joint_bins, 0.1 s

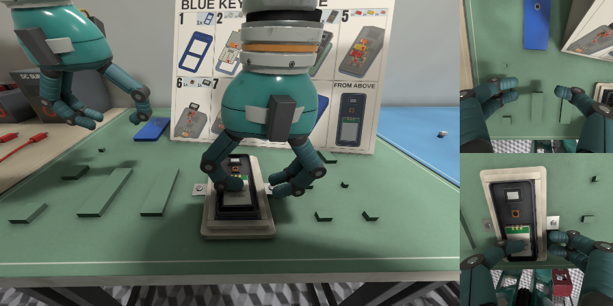R joints 102 29 -91 107 -91 72 -9, 350 36 23, 0 2 -100, 30 -95 -2, 35, tips 0 -26 128, 12 26 131, -12 26 131. L joints 104 88 -102 133 -100 64 -3, 382 281 76, 19 3 -98, 29 -96 3, 52, tips 0 35 132, 12 -34 133, -12 -34 133. Torso joints 470. Base. Head 17 34. Camera 192 25 189, 79 24 -56, 29 -96 0

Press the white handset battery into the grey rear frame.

128 128 128 128 128 128 128 74 128 127 128 128 128 128 128 128 128 128 128 128 128 128 128 128 106 128 128 128 128 128 128 128 128 128 128 128 128 128 128 128
